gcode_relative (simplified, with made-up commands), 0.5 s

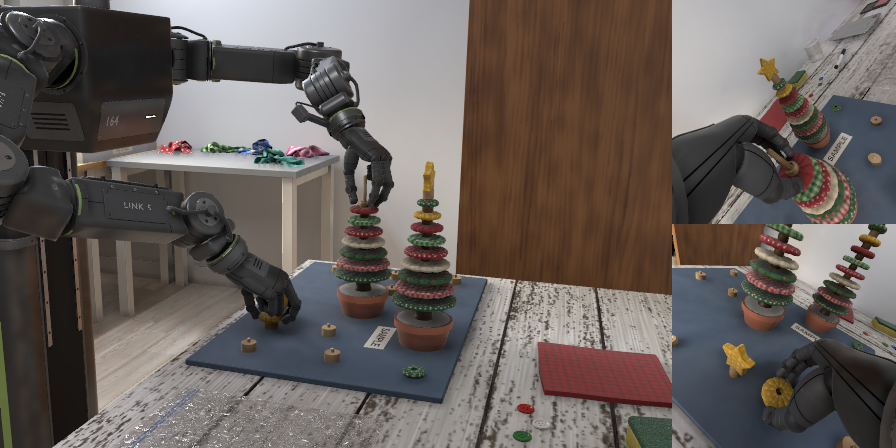R 436 -121 31, -6 33 -94, 98 18 0, 35, tips 13 16 104, 20 63 105, 5 63 105, -8 34 54, -18 33 49. L 550 -3 202, -1 -12 -99, -94 35 -3, 25, tips 13 -21 105, 20 -58 106, 5 -59 106, -8 -35 51, -18 -34 47. Base. Camera 843 -1085 409, -29 93 -22, 95 30 1

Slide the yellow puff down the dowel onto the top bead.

T1 G91 G1 X12.2 Y11.4 Z71.9 A0.1 B0.0 C2.1 S19.5
T1 M100 (thumb) 0.1 1.8 0.5
T1 M100 (index) 0.5 -1.7 0.6
T1 M100 (middle) 0.0 -2.0 0.4
T1 M100 (ring) 0.1 0.0 -2.8
T1 M100 (little) -0.3 0.3 -2.6
T2 G91 G1 X-12.2 Y60.3 Z-8.0 A0.0 B0.0 C0.0 S26.0
T2 M100 (middle) 1.0 0.3 0.0
T2 M100 (ring) 0.0 0.5 2.7
